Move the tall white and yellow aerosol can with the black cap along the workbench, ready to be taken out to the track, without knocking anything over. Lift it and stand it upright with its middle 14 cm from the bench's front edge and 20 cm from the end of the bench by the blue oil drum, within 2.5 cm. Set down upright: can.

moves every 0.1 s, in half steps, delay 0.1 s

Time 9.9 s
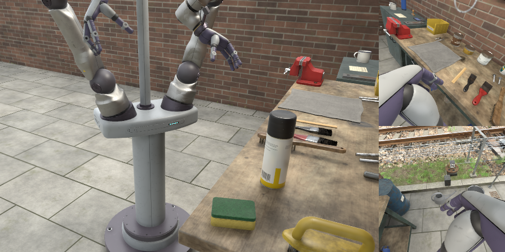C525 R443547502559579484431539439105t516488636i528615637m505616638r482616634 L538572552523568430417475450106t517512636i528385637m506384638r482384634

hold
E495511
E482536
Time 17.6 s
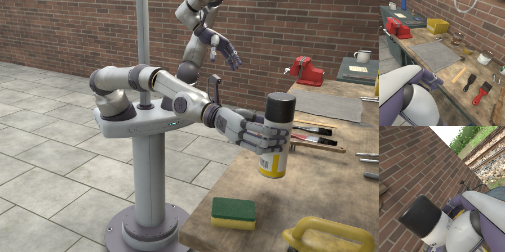C525 R553587414599511491491500400058t516515637i526590638m505590638r485591634 L538572552523568430417476450106t517512636i528385637m506384638r482384634

R495534485
R495518493
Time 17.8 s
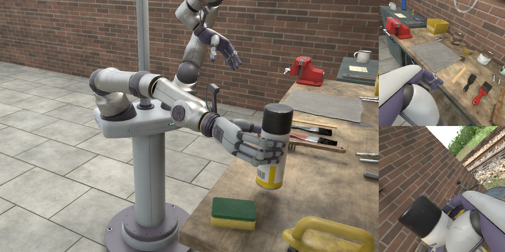C525 R552592412599511490490500400058t516515637i526590638m505590638r485591634 L538572552523568430417475450106t517512636i528385637m505384638r482384634

hold
hold
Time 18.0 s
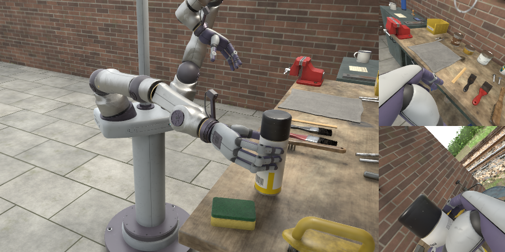C525 R552593411599511490490500400058t516515637i526590638m505590638r485591634 L538572552523568430417475450106t517512636i528385637m505384638r482384634

R500498500
hold
hold
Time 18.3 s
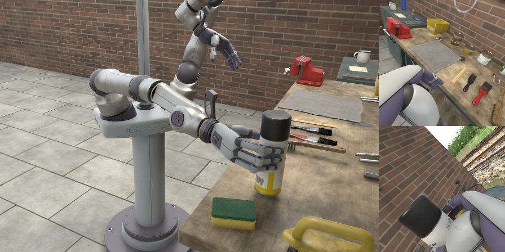C525 R552593411599511490490500400058t516515637i526590638m505590638r485591634 L538572552523568430417475450106t517512636i528385637m505384638r482384634

R495508493
R490516485
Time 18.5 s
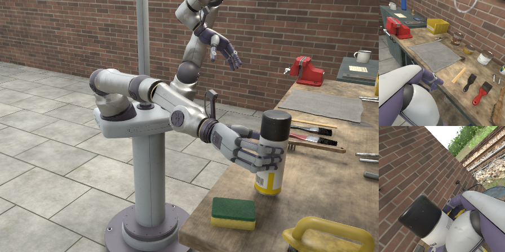C525 R552593411599511490490500400058t516515637i526590638m506590638r485591634 L538572552523568430417475450106t517512636i528385637m506384638r482384634

R490520485
R495516493
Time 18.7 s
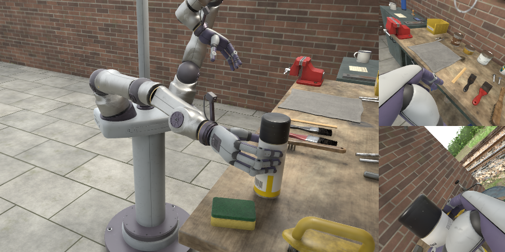C525 R551596409599511490490500400058t516515637i526590638m505590638r485591634 L538572552523568430417475450106t517512636i528385637m506384638r482384634

R499514497498500499500
R499510497
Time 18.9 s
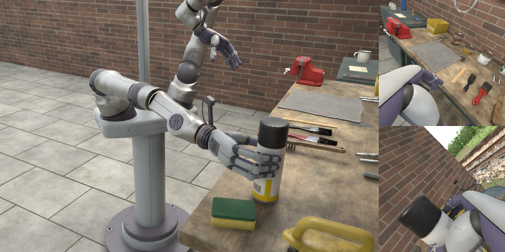C525 R550598409599511490490500400058t516515637i526590638m506590638r485591634 L538572552523568430417475450106t517512636i528385637m505384638r482384634

hold
R498504499
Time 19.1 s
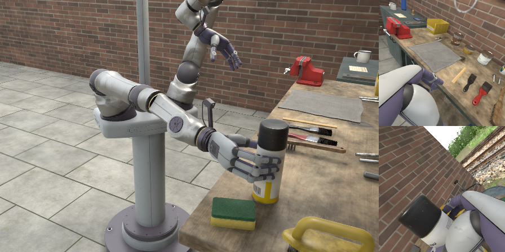C525 R551598409599510490490500400058t517515637i526590638m506590638r485591634 L538572552523568430417475450106t517512636i528385637m506384638r482384634

hold
hold
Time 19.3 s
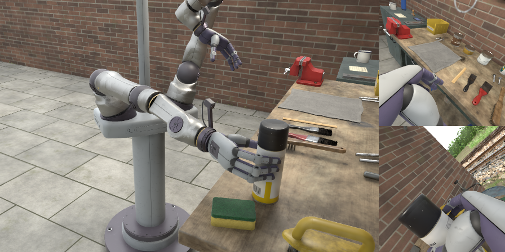C525 R550598409599510490490500400058t517515637i526590638m505590638r485590634 L538572552523568430417475450106t517512636i528385637m505384638r482384634

Rt501523497i499487499m500493499r500497499
Rt500508500i500496500m500498500r500499500
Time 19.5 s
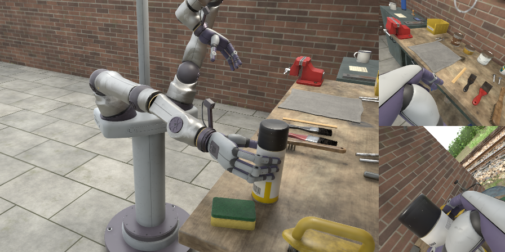C525 R550598409599510490490500400058t518515637i526590638m506590638r485590634 L538572552523568430417475450106t517512636i528385637m506384638r482384634

R500500500t500499500i500501500m500501500r500501500
Ri500501500m500502500r500502500
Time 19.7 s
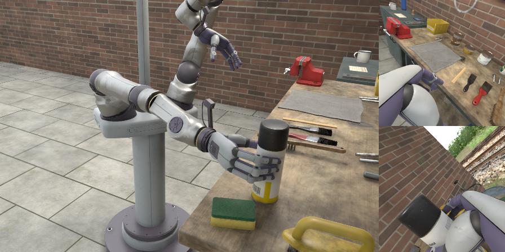C525 R550598409599510490490500400060t518514637i526590638m505590638r485590634 L538572552523568430417475450106t517512636i528385637m506384638r482384634

Rt500499500i500502500m500502500r500503500
R498500499t500499500i500503500m500503500r500503500
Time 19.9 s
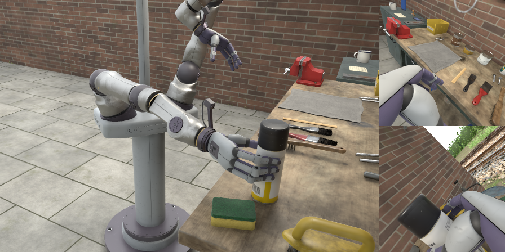C525 R550598409599510490490500400062t518512637i526591638m505592638r485592634 L538572552523568430417475450106t517512636i528385637m505384638r482384634

R489498499t499494500i501505500m500505500r500505500
R478498502t499488499i501510500m500510500r499510500
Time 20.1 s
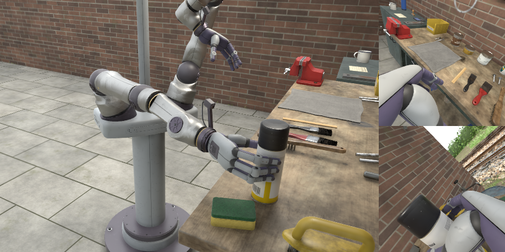C525 R550599409599510490490500400066t518511637i526593638m505593638r484594634 L538572552523568430417475450106t517512636i528385637m506384638r482384634

R465496505t499482499i501514500m500514500r499514500
R453494505t499483499i501513500m500516499r499514500
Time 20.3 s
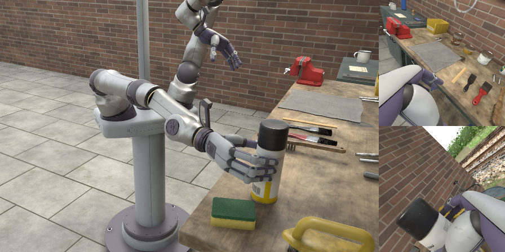C525 R548598409599510490490500401075t517506637i527597638m506597638r484598634 L538572552523568430417475450106t517512636i528385637m505384638r482384634

R437490506t500487499i501512499m500514500r499511500
R424486508t500494499i501508499m500508500r499508500
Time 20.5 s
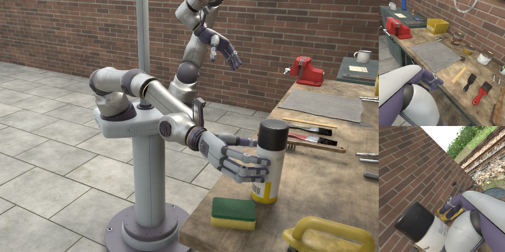C525 R541597409599510490490500401102t516491636i528609638m506610638r483610634 L538572552522568430417475450106t517512636i528385637m506384638r482384634

R416478510t500498500
R418474511
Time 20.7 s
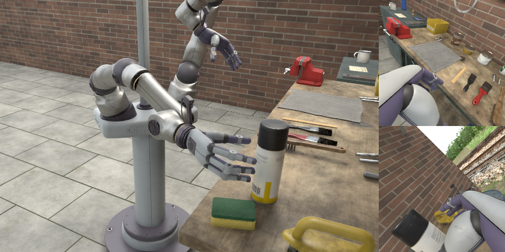C525 R532595410599510489489500401105t516487635i528615637m505615638r482615634 L538572552522568430417475450106t517512636i528385637m506384638r482384634

R419464509
R424458508
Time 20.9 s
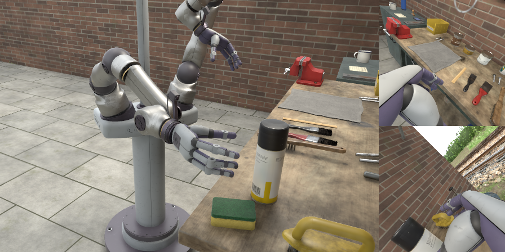C525 R523592411599510489489500401105t516487635i528615637m505615638r482616634 L538572552522568430417475450106t517512636i528385637m505384638r482384634

R439458506
R454466504
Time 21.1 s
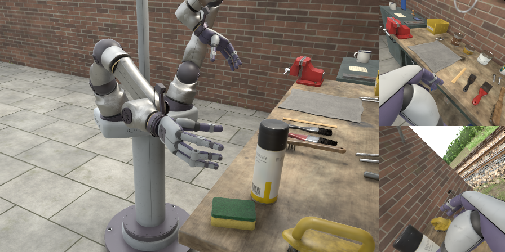C525 R515587412599510489489500401105t516487635i528615637m506615638r482616634 L538572552522568430417475450106t517512636i528385637m506384638r482384634

R477480503
hold
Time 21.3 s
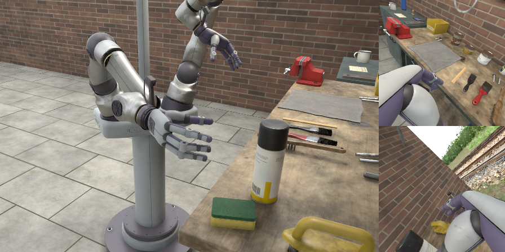C525 R512584413599510490490500401105t516487635i528615637m505615638r482616634 L538572552522568430417475450106t517512636i528385637m506384638r482384634

hold
hold
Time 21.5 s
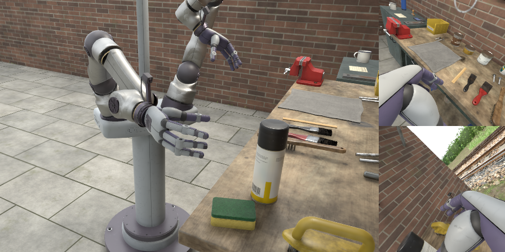C525 R511583413599510490490500401105t516487635i528615637m506615638r482616634 L538572552523568430417475450106t517512636i528385637m505384638r482384634

hold
hold
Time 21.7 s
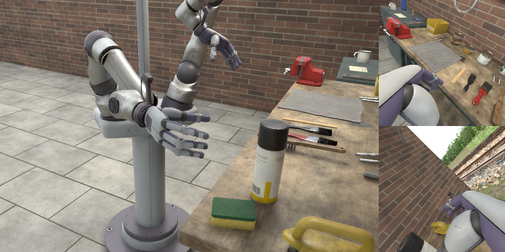C525 R511584413599510490490500401105t516487635i528615637m505615638r482616634 L538572552523568430417475450106t517512636i528385637m506384638r482384634

hold
hold
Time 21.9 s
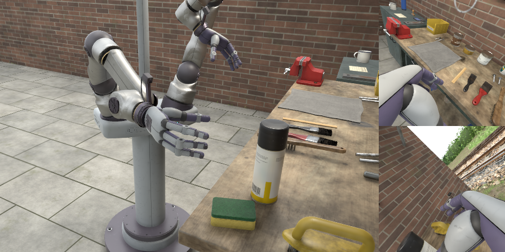C525 R511584413599510490490500401105t516487635i528615637m506615638r482616634 L538572552523568430417475450106t517512636i528385637m505384638r482384634

hold
hold
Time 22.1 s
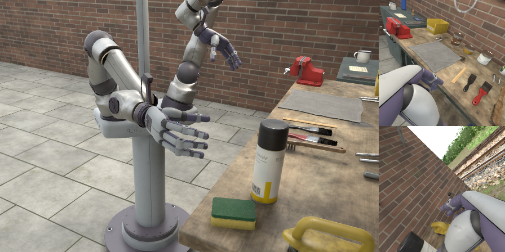C525 R511584413599510490490500401105t516487635i528615637m505615638r482616634 L538572552523568430417475450106t517512636i528385637m506384638r482384634

done
